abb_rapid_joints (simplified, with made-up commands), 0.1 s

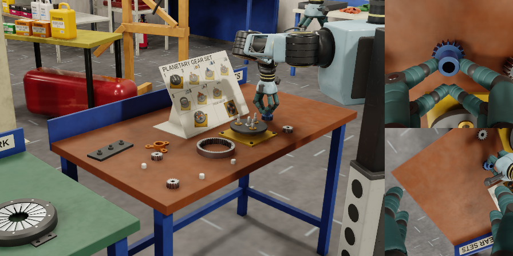R joints 115 11 -104 55 -66 97 133, 565 -80 363, 0 0 -100, 0 100 0, 112, tips 19 -66 131, 19 66 131, -19 66 131, -19 -66 131. L joints 83 19 -108 65 93 -69 77, 556 113 60, 0 -1 -100, -86 -51 0, 20, tips 19 18 131, 19 -18 131, -19 -6 127, -19 6 127. Torso joints 740. Base. Camera -1178 924 723, 89 -25 -37, -27 -96 1
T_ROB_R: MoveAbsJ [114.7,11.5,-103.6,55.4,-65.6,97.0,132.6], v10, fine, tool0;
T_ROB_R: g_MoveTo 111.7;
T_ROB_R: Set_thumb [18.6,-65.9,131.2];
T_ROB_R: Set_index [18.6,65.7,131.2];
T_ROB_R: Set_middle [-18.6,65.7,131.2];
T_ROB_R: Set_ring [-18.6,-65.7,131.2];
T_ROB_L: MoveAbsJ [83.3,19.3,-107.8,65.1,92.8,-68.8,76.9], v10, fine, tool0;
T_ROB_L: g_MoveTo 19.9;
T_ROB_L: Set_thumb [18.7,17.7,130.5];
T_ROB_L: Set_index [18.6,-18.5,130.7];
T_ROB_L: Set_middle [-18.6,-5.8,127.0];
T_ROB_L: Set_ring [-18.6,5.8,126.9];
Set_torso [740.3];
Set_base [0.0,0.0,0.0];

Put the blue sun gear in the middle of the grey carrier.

T_ROB_R: MoveAbsJ [114.7,11.7,-103.6,56.0,-65.6,96.8,132.9], v30, fine, tool0;
T_ROB_L: MoveAbsJ [89.6,28.0,-108.4,79.1,93.4,-71.1,81.2], v600, fine, tool0;
T_ROB_L: g_MoveTo 4.9;
T_ROB_L: Set_thumb [18.7,3.1,124.4];
T_ROB_L: Set_index [18.6,4.4,120.7];
T_ROB_L: Set_middle [-18.6,3.6,122.0];
T_ROB_L: Set_ring [-18.6,-2.7,121.9];
Set_torso [742.1];
